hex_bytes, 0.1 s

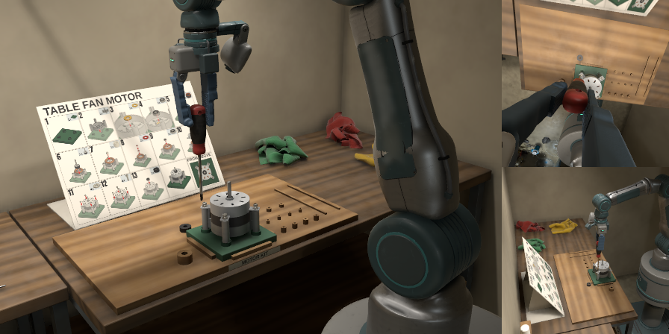R -98 301 1090, 1 100 0, 88 -1 47, 31. Base. Camera 579, -1 35 94, 100 2 0

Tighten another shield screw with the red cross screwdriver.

7FD80580F800800800C06800800800
